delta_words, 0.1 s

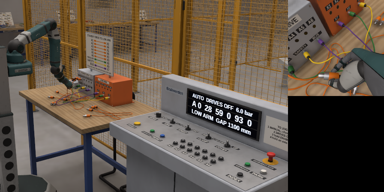R -618 869 3207, -13 59 80, 79 55 -28, 5, tips 12 33 123, 19 60 126, 6 45 63. Base. Camera 1824, 0 28 96, 100 -2 0

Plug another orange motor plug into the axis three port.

R right 21 up 25 away 48 tipnear 2 cw 14 tipleft 13 close 5t506524491i501474489m500500500
